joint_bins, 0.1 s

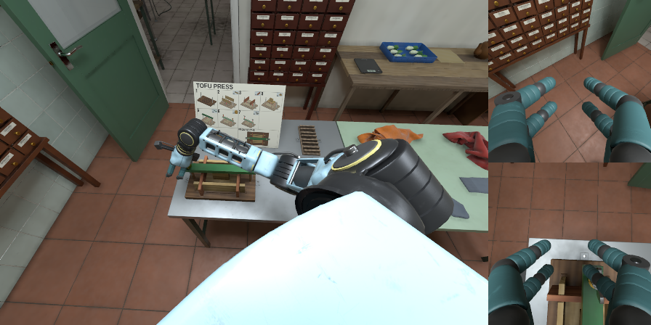R joints 26 19 -28 84 40 -72 66, 563 -113 163, 33 37 -87, 74 -67 0, 45, tips 19 -31 131, 19 30 131, -19 26 130, -19 -30 131. L joints -10 44 32 127 43 -76 103, 490 451 399, 78 11 -62, 14 -99 0, 34, tips 19 25 131, 19 -25 131, -19 -25 131, -19 25 131. Torso joints 869. Base. Head -42 55. Camera 105 -46 758, 42 -38 -82, -67 -74 0

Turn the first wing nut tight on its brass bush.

129 129 129 126 130 128 126 104 128 128 128 128 128 128 128 129 128 128 128 128 128 128 128 128 128 128 128 77 128 128 128 128 128 128 128 128 128 128 128 128 128 128 128 128 128 128
